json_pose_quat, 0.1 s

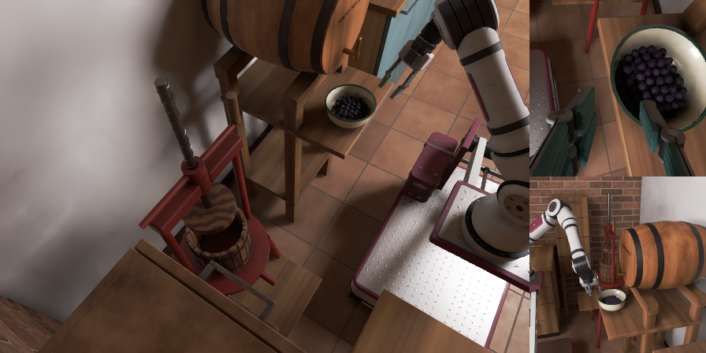R -2 -427 903, 46 -28 -84, -21 -96 20, 41. Camera 933 -220 1785, -42 -34 -84, -56 83 -6
{"arm": {"position": [-0.002, -0.427, 0.903], "rotation": [0.125, 0.957, -0.076, 0.252], "gripper": 0.041}}

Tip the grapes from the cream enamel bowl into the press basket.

{"arm": {"position": [0.007, -0.430, 0.896], "rotation": [0.133, 0.948, -0.077, 0.280]}}
